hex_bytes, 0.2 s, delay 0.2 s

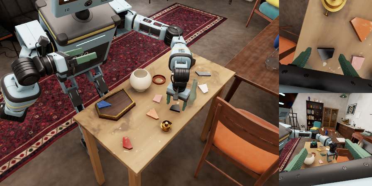R -194 466 684, 81 7 59, 57 -34 -75, 110. L 196 897 828, -1 100 -1, -85 0 53, 80. Base. Camera 1725, 0 70 72, 100 0 0

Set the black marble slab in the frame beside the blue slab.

8008008008008008000007FE800832800800800456800800800
